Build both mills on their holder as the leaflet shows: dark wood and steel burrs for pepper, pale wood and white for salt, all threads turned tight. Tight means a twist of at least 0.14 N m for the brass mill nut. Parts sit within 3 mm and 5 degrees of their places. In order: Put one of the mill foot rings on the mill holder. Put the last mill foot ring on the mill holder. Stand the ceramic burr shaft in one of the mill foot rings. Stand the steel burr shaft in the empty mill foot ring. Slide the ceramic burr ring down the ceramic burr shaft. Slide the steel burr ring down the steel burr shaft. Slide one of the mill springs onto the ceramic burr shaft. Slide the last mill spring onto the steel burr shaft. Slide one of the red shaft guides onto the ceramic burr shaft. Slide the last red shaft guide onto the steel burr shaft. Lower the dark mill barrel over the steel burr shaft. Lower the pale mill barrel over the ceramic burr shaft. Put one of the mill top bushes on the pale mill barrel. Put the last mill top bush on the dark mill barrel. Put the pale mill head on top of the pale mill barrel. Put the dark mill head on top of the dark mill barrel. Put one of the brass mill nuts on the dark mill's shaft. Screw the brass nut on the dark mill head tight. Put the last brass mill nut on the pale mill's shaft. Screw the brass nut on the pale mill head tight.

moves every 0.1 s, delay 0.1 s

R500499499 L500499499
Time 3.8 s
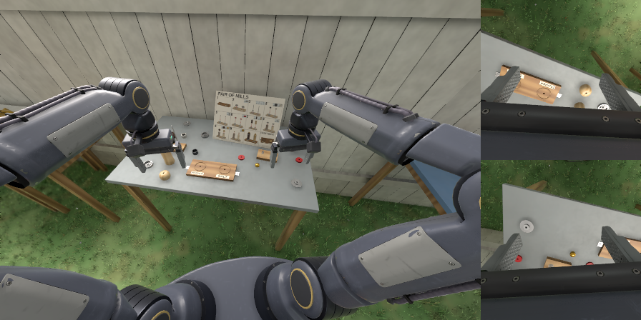C547 R539603337500600500401500485110e572537266 L437598328500600500401500485110e419536252

B503502498
B510508491
R499500500 B520515483
B530522475
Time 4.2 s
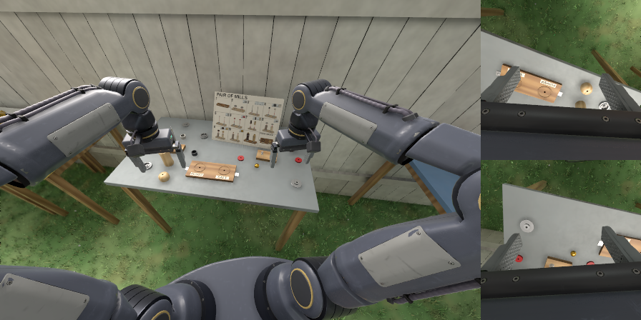C547 R538602337500600500401500485110e571537267 L437598329500600500401500485110e419536252

B539528468
L498501501 B544532463
B550535458
B551536457
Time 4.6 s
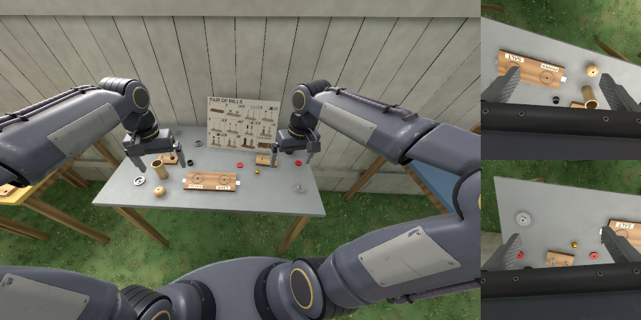C547 R539603337500600500401500485110e574537265 L437598328500600500401500485110e422536249

B552537456
B549535459
B544531464
B539528467
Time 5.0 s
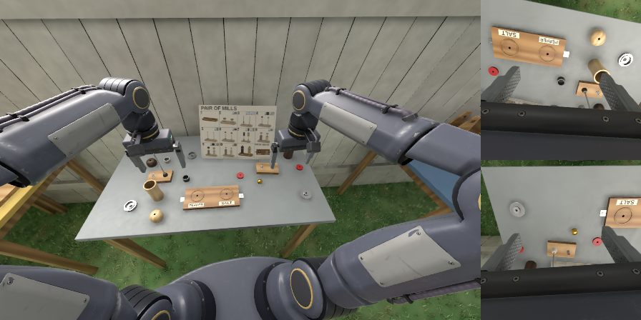C547 R539603337500600500401500485110e572537266 L437598328500600500401500485110e420536252

B529522475
B521516482
B511508491
hold
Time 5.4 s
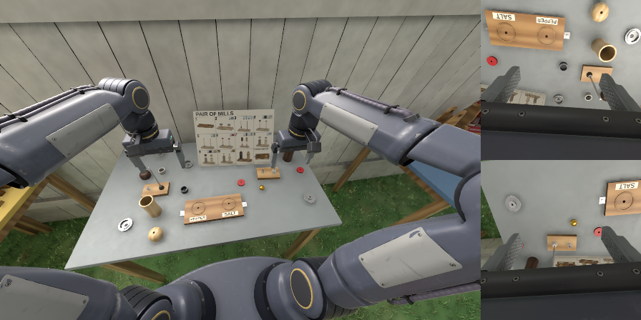C547 R539603336500600500401500485110e573537265 L438598328500600500401500485110e421536250

hold
hold
hold
hold
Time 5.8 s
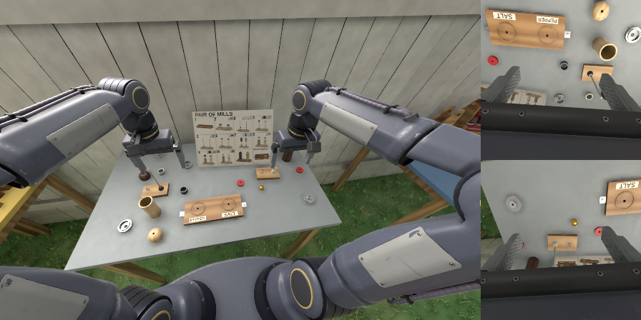C547 R539603337500600500401500485110e572537266 L437598328500600500401500485110e419536252

hold
hold
R500499499500519500500 L500499499500478500500
R500500499500539500500 L500500499500456500500
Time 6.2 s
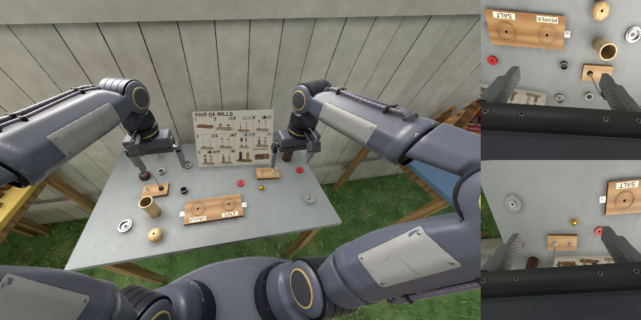C547 R539603337500600500401500488110e572537266 L437598328500600500402500481110e419536252

R500500499500546500500 L500500499500447500500
R500499499500545500500 L500500499500451500466
R500499499500546500500 L499503503500467499500
R500499499500546500500 L497508509499486498500
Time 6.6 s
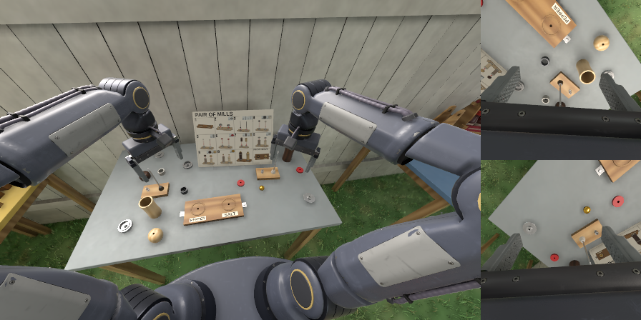C547 R539603337500600500416500554110e571537266 L437599329500600500440500420110e420536252

R500500499500546500500 L494515518498492496500
R500500499500543500460 L492522527497490494500
R503503501500527501460 L489527533496487492500
R507508504499511503460 L488530536496486491500
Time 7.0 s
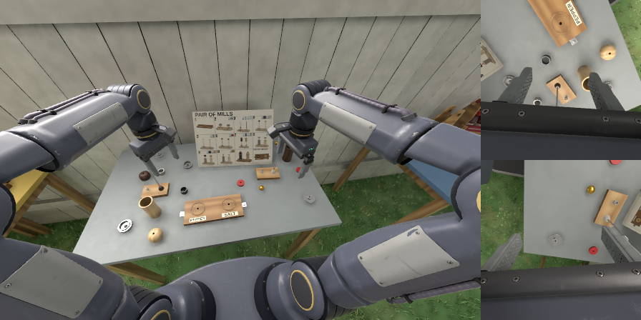C547 R539603337500600500465500593110e571537266 L434606338508600496453500412076e422537261

R513515508498504507500 L488531537496486490500
R517521513497504510460 L489532538497485490500
R522527517496505512460 L489531538498485491500
R525530519497505513462 L488530539499485490500
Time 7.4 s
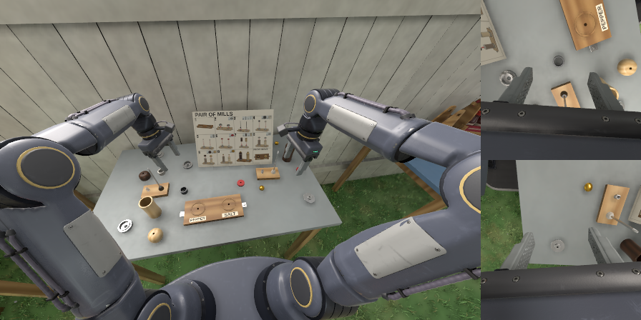C547 R545611342488599496473500596067e572537269 L429620355523597493474499403076e421545280

R525532520497505514500 L488531539499485490500
R523532521497506514500 L488531538499485490500
R518532524497506514500 L489533537500486490500
R510530527498505514500 L491534534501486490500
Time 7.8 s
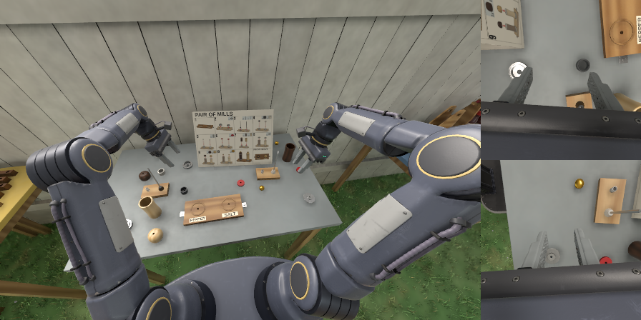C547 R555625352467594493481501598036e574541280 L424634372539592498496499400076e417560297

R502530530499506515500 L491536532502485490500
R495530533499506514500 L492537530502486490500
R491531535499506514500 L492536527502487491500
R490530535499505514500 L494530523503489492500
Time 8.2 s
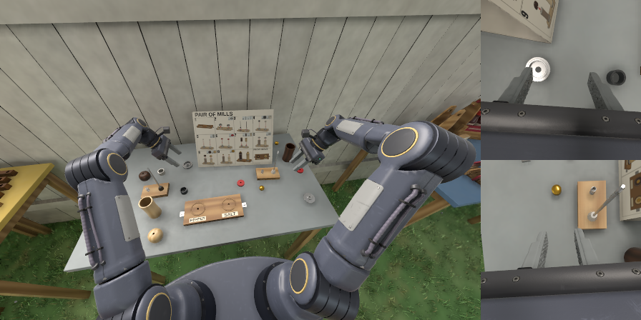C547 R555639366447584494489500599036e578551298 L420651386551585508517499401076e411577308

R491527532499505514500 L495521516503491494500
R492523527500505512500e512536526 L497513510502494497500
R494515518500504508500e509526516 L499505504
R497509511500502505500 L500501500500499499500
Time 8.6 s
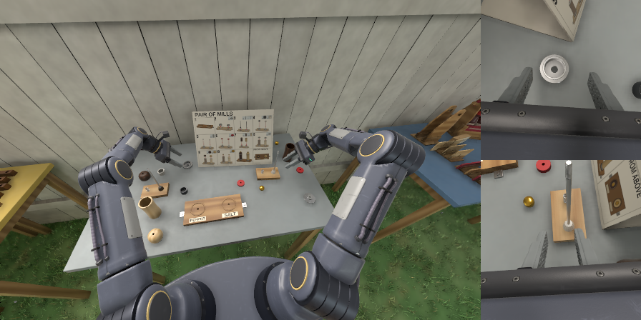C547 R552650379431573497496500600036e583567312 L418659393556581517528500404076e408588311

R498503505501501502500
L500499498500500500500
L500499498
hold
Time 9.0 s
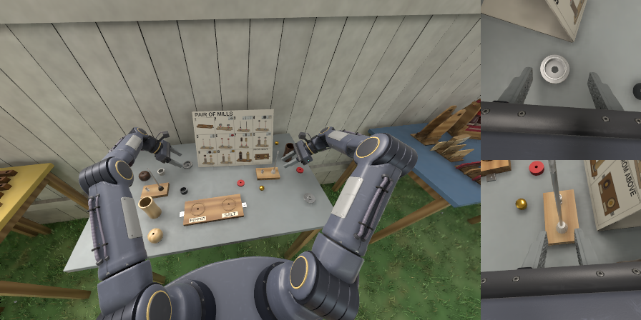C547 R551652381429571498497500600036e585571314 L418659393557581517529500404076e408589311

hold
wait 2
R499498499 L500498498
hold
hold
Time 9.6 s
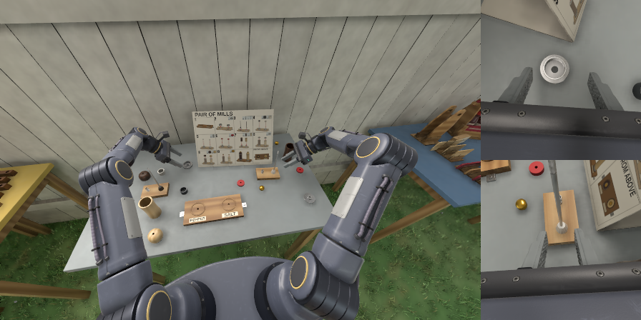C547 R551651381429571498497500600036e585571314 L418659393556581517529500404076e408588311

hold
R495503498 L502505501
R490508498 L505511503
R484514498 L508517506
R480516498 L510520507
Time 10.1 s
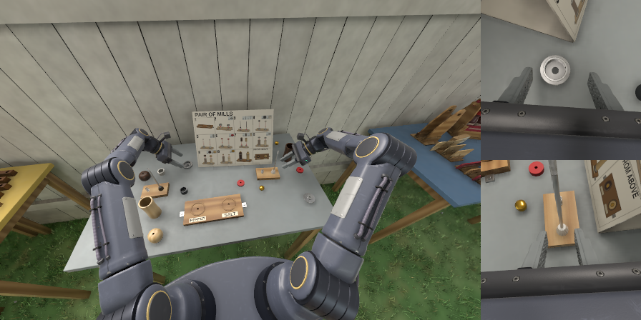C547 R549653381429571498497500600036e584571315 L419662394556581517528500404076e408590312

R481515498 L510520506
R485512498 L508515503
R490508499 L505510501
R493505499 L503507500
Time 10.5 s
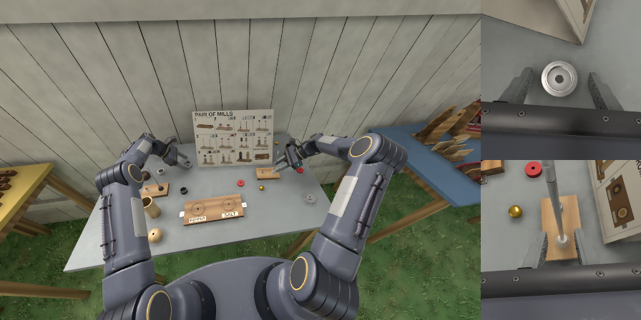C547 R541661381429571498497500600036e582573318 L424671397556581517528500404076e411597315

hold
L501501499
R500499499500500500464 L501499498500500500467
L500499498
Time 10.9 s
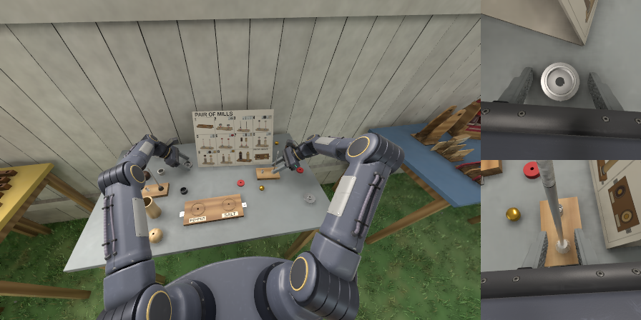C547 R540662381429571498497500600036e582574318 L424672397556581517529500404076e411598316

hold
hold
hold
hold
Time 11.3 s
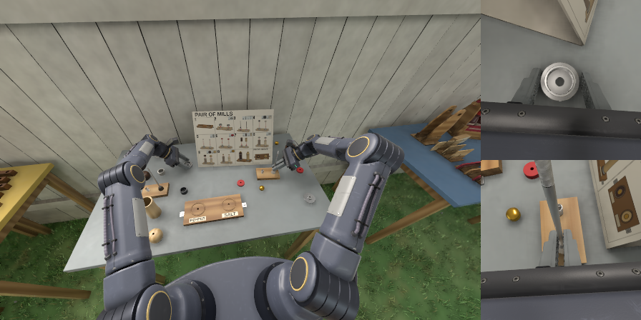C547 R540662381429571498497500600005e582574318 L424672397556581517529500404049e411598316

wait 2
L500496499500500500490
L501492498
L502486497
L504481494500501500500
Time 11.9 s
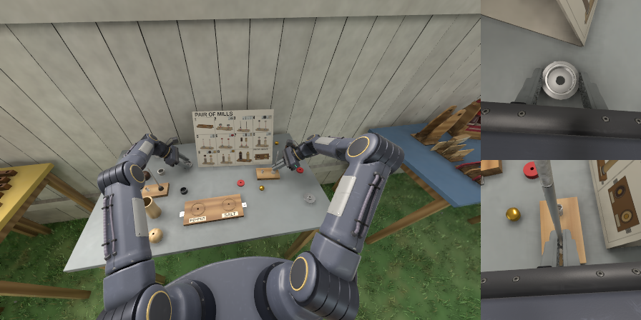C547 R540662381429571498497500600004e582574318 L424671397556581517529500404049e411597315

L510477487500502500500
L516475480500503500500
L522475473500504500500
L527478468500504500500
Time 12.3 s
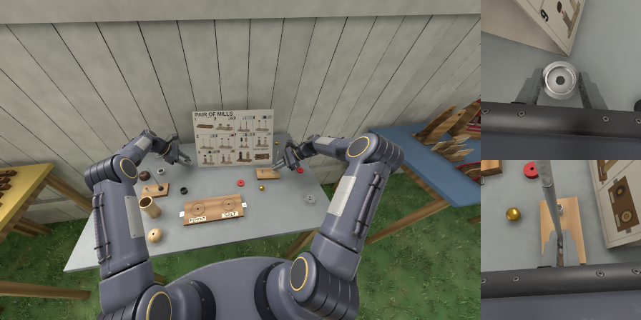C547 R540662381429571498497500600004e582574318 L428662392557581515526500404049e411585312

L530484465500504500500
L531490463500505500500
L532497462500505500500
L532503462500505499500
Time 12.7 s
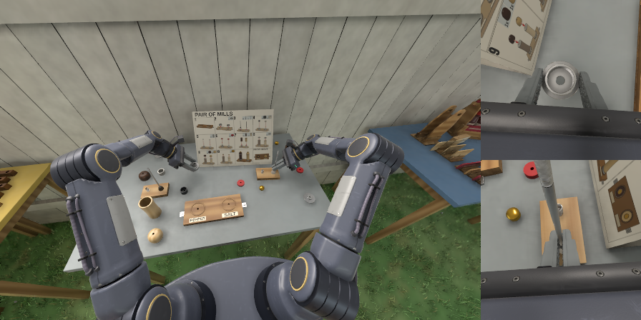C547 R540662381429571498497500600004e582574318 L441655378557581512520500402049e413568303

L534506461500505499500
L533507460499504500500
L534507460499504500500
L533507461500505500500
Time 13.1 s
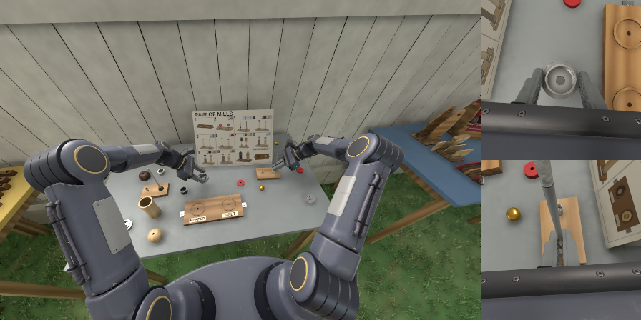C547 R540662381429571498497500600004e582574318 L456658361558581508514500401049e415560296

L533507461500505500500
L532506462500504500500
L530506464500504500500
L525505469500504500500
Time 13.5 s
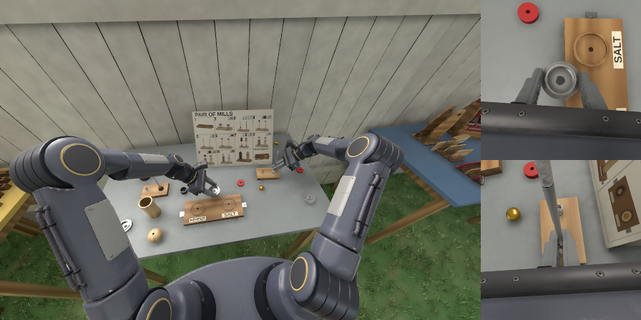C547 R540662381429571498497500600004e582574318 L470661345559581504507500400049e418555293

L518503478
L510502486500502499500
L505501493
hold
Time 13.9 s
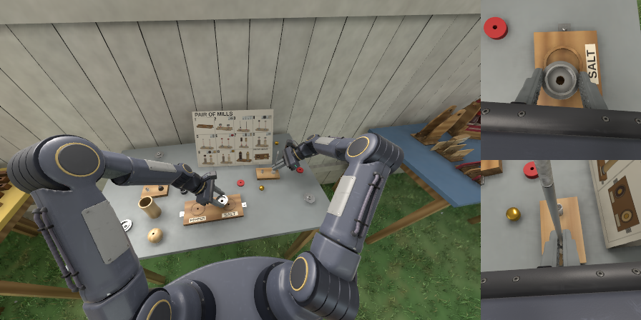C547 R540662381429571498497500600004e582574318 L478663335559581502503500400049e419554292

L500499499
hold
L500499499
L505500499
L510500499
